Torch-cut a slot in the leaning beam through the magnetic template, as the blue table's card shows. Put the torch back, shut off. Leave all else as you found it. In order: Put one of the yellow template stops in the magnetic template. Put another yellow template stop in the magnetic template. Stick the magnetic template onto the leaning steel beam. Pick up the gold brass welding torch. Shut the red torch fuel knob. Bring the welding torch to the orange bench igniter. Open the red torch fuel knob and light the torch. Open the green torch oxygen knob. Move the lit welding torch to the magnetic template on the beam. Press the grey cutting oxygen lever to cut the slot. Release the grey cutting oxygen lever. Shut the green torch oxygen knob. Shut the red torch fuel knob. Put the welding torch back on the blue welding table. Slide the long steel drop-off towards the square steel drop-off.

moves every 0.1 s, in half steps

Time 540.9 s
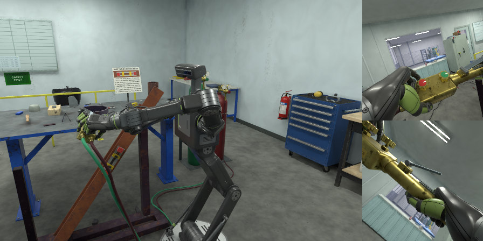C517 R368594532425546453467412467000t576558600i520533582m506528574r492525573l481526574e425629631 L403585482437574525578557527039t515490624i513416625m507455563r490457556l478458551e528551479

R479388512492500497500 L487406514502498507500e485470526
R480390510494502498500e477428492 L485408512500498506500t502463491i505535493e482472528
R480390510494502498500 L485408512502496507500e479472531
R481392512494502498500 L487412514502498505500
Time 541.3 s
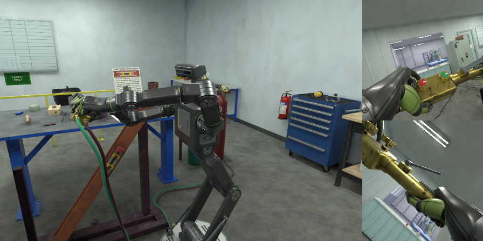C517 R363574533424543451472410466000t576558600i520533582m506528574r492525573l481526574e420614630 L399566484434571524575560529039t514490624i513415625m507455563r490457556l478458551e526544485

R483390513 L487412514502498507500
R481388512493500495500 L487408514502498507500
R481388512494500498500e498422489 L487408513500498506500
R483390513494502498500 L487412513500498506500
